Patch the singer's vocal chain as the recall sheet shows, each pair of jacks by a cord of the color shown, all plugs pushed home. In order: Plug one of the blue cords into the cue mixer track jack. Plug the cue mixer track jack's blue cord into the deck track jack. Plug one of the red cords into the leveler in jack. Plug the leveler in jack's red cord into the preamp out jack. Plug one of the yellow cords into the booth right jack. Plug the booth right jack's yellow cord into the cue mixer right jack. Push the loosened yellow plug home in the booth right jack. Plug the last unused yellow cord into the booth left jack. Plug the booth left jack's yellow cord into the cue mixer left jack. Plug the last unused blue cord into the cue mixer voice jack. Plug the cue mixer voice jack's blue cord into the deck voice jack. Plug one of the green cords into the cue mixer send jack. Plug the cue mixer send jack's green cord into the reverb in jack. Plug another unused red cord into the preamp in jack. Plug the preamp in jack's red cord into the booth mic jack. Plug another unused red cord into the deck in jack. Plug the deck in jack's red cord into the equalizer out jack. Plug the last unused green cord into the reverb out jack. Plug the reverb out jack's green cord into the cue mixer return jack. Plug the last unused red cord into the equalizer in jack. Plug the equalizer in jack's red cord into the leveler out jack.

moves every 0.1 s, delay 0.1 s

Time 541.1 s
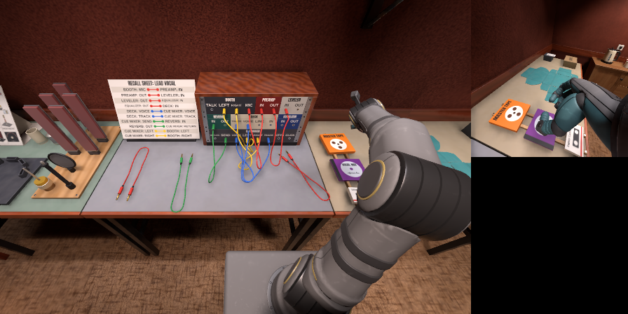C549 R610604371503580560600501494014t514521590i514557591m505537563e551548273 E500549

R491510505499496500500
R483520509498491500500
R476529512496486500500
R470536516495479500500
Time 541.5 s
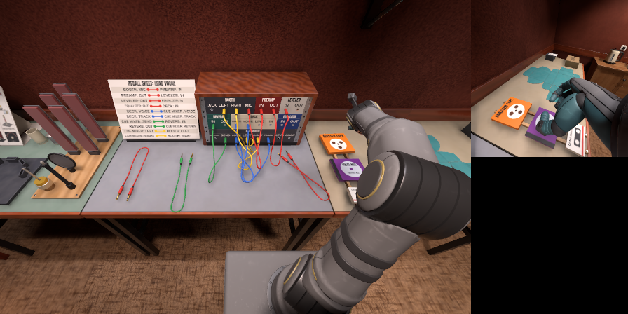C549 R607607373501580560600501497014t514521590i514557591m505537563e551549274 E500549

R466540518494474499500
R465540518493471498500
R466540517493470498500
R468538517493470497500
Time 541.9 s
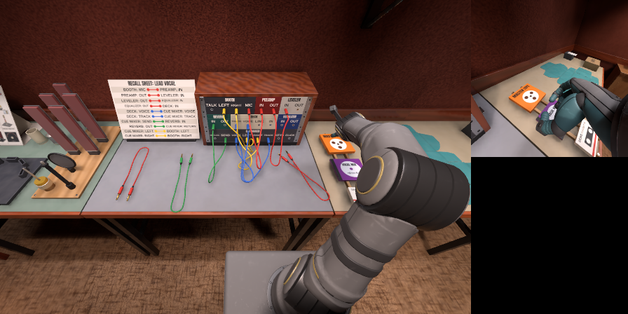C549 R597619378487584553597500523014t514521590i514557591m505537563e553550277 E500549

R469536517493470497500
R470535517494470496500
R470535516494470496500
R469536516495470495500
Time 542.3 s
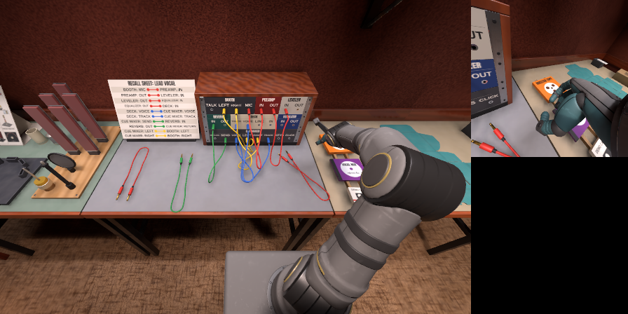C549 R586632383475589539584500554014t514521590i514557591m505537563e559554281 E500549

R468537517495469495500
R467539517495469494500
R467542517496470494500e533539520
R468546516497472494500
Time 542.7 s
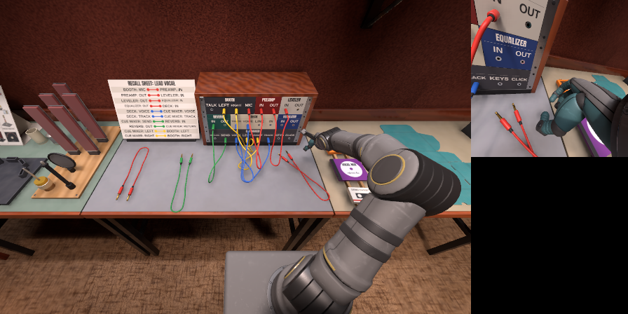C549 R575644388469592523561500579014t514521590i514557591m505537563e570562287 E500549

R470549515498475495500
R477545511499482496500
R484537507499489498500
R491525503
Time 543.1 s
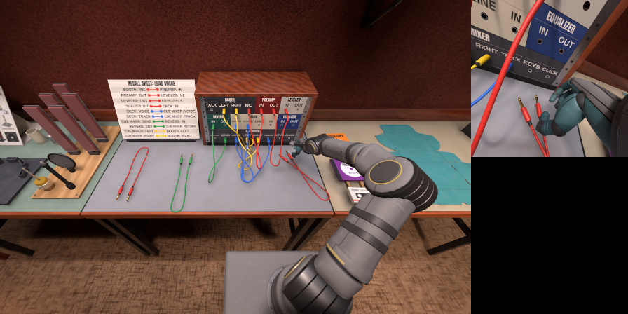C549 R565659392470595511535500594014t514521590i514557591m505537563e577576294 E500549

R495517501
R498510501
R499506501
hold
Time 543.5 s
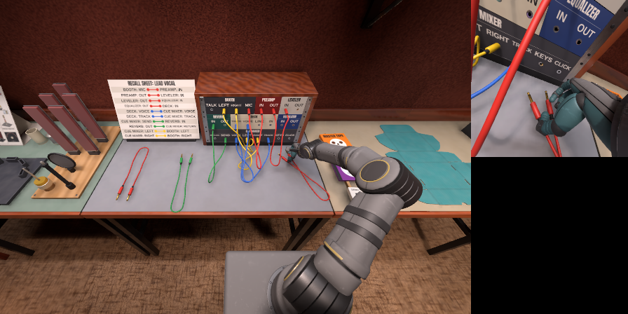C549 R563667393470595509531500595014t514521590i514557591m505537563e576579298 E500549

R500501500
hold
hold
hold
R498502502
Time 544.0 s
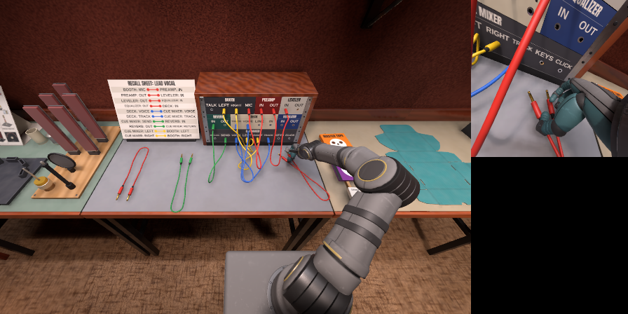C549 R563667393470595509531500595014t514521590i514557591m505537563e576580298 E500549

R496504503
R494509506
R492513507
R492516507501501499500
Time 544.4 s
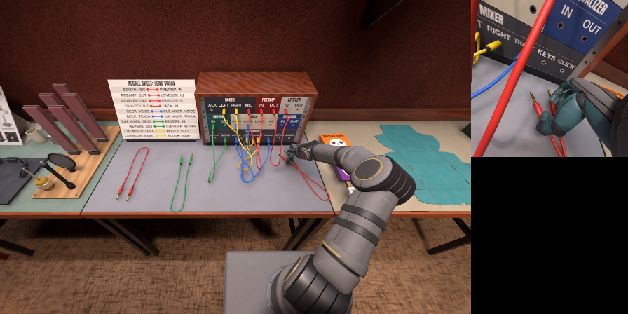C549 R561669394470595509531500595014t514521590i514557591m505537563e575580299 E500549

R493517506
R495514504
R498511503500500500500
R499508502
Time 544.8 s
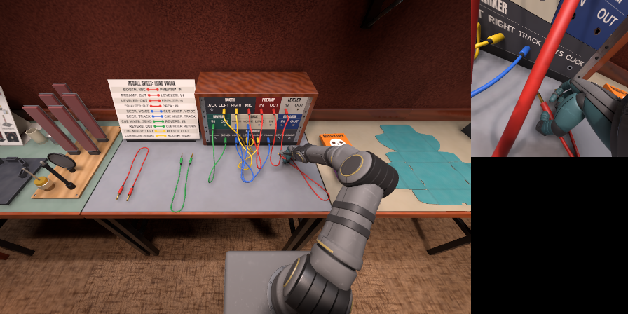C549 R559675396471595510532499595014t514521590i514557591m505537563e570582304 E500549

R500506501
hold
hold
Rm500500499
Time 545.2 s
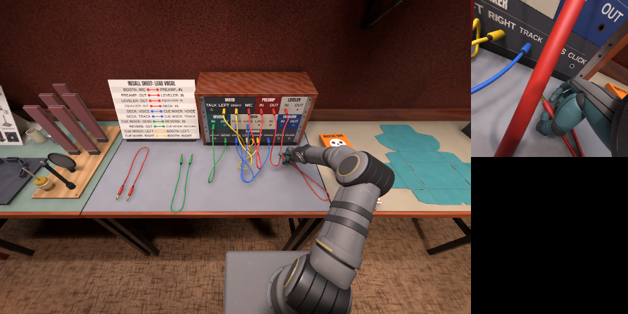C549 R559676397471595511532499595014t514521590i514557591m505537563e570583305 E500549

hold
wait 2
R500500499
R500497499
R500492499m500500501
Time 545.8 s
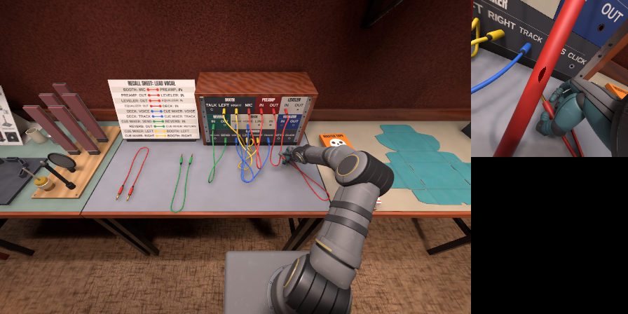C549 R559676397471595511532499595014t514521590i514557591m505537562e569583305 E500549

R501487499
R502483497
R503483496
R503485495
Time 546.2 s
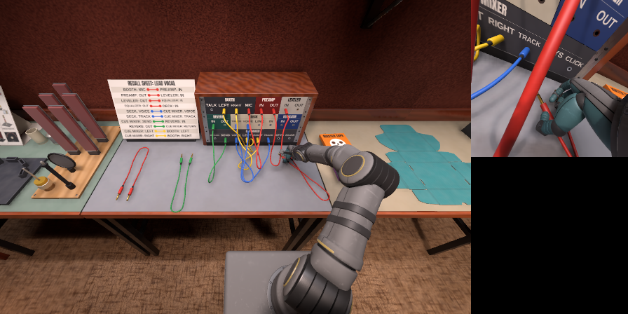C549 R559673396471595510532500595014t514521590i514557591m505536563e571581303 E500549

R503488495
R503492496
R503495497
R502497498
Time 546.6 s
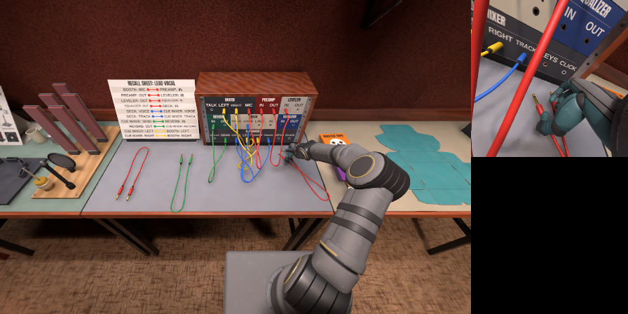C549 R560668394471595510532500595014t514521590i514557591m505537563e572579301 E500549

hold
hold
R500499500
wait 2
R499502501
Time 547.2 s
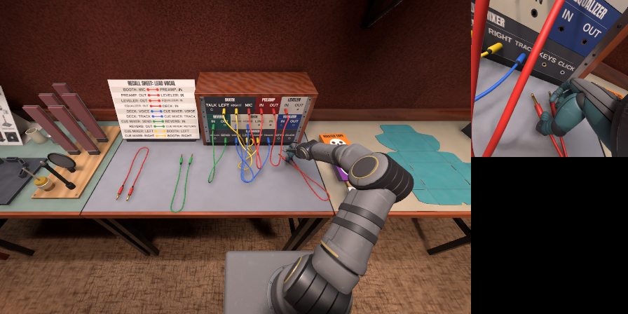C549 R561668394471595510532500595014t514521590i514557591m505537563e573578300 E500549

R498505502
R497510504500501500500
R497513505
R497516505500502500500
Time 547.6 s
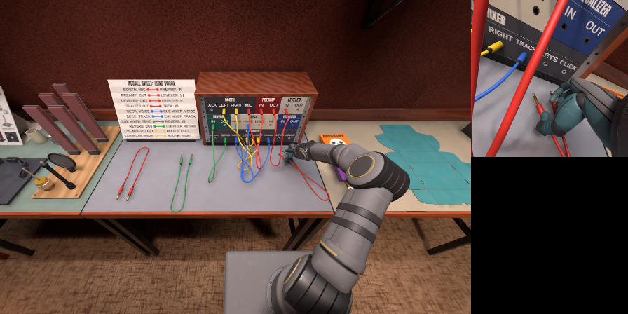C549 R560669395471595510532500595014t514521590i514557591m505537563e572579301 E500549

R497516504
R498514503
R499511502
R500507501
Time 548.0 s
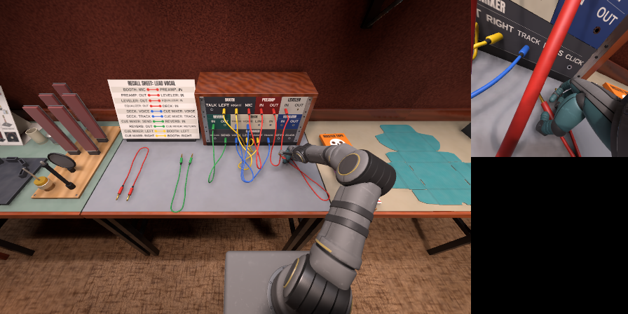C549 R559675396471595511534500594014t514521590i514557591m505537563e569581304 E500549

R500504501
R500502500
hold
hold
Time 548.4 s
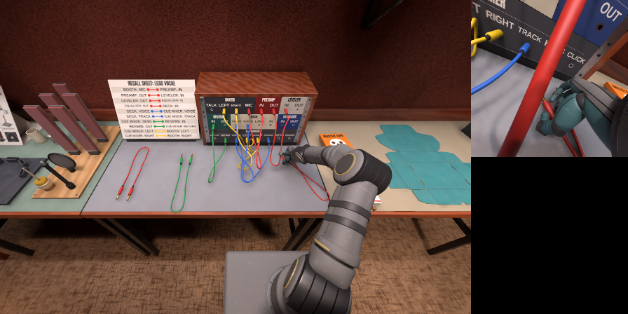C549 R559676396471595511534499594014t514521590i514557591m505536563e568582306 E500549

Rm500500499
hold
hold
hold
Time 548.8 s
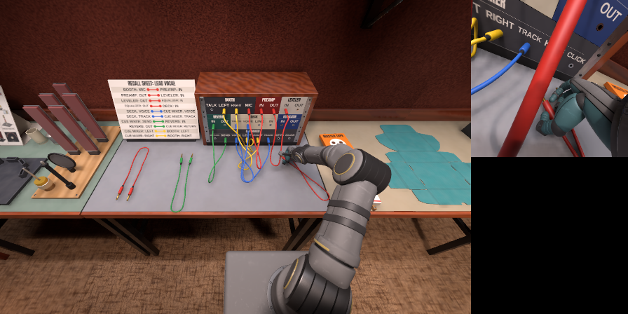C549 R559676396471595511534499594014t514521590i514557591m505536562e568582306 E500549

Rt501505500i501496500
hold
Ri500496500
Ri500496500m500500501
Ri500495500
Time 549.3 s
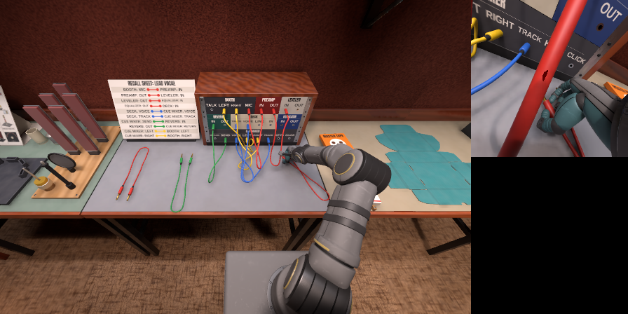C549 R559676396471595511534499594008t515525590i515554591m505536562e568582306 E500549

Rt499499499i500499499
Rt500503498i501496497m500500498
Rt501508496i502493495m500500497
Rt501509496i501492496
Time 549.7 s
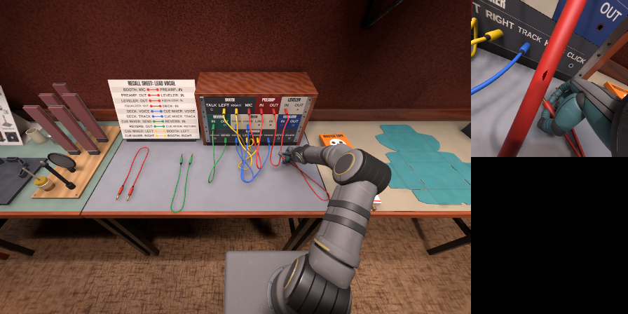C549 R559676396471595511534499594006t514525590i515552591m505536562e568582306 E500549

Rt501509497i501492497m500500497
hold
Ri501492497m500500497
Rt501508497i501491496
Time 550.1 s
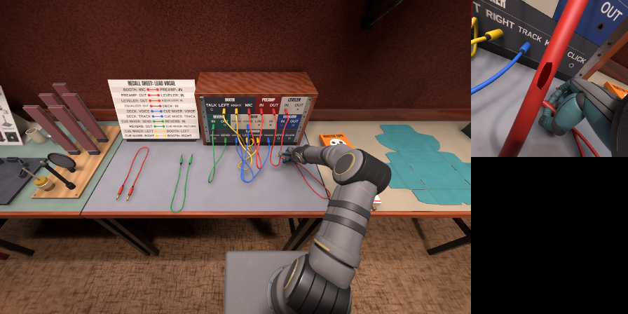C549 R559676396471595511534499594002t515529588i515549590m505536558e568582306 E500549

Ri502491496m500500497
Rt501509497
hold
Ri501490495m500501498
